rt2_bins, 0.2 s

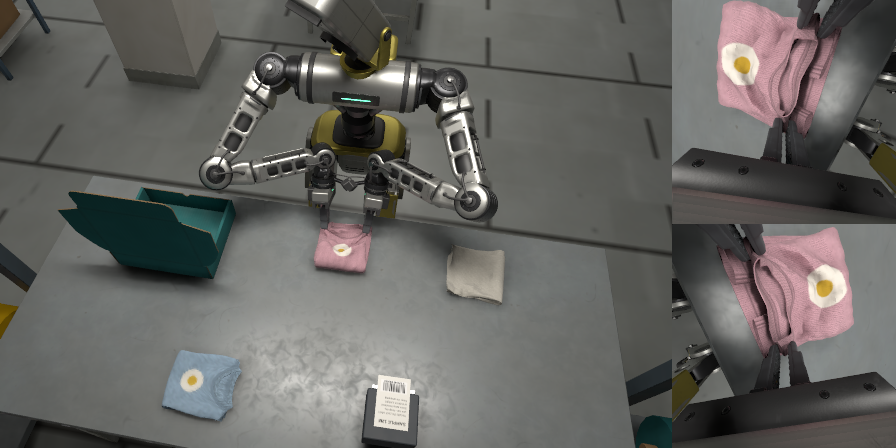R 266 -59 33, 49 9 -87, 87 -5 49, 13. L 265 63 34, 49 -9 -87, -87 -5 -48, 7. Base. Camera 1004 83 1207, -53 -8 -84, -15 99 0

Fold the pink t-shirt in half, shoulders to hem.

0 126 128 129 129 133 128 219 126 128 129 128 133 128 212 128 128 128
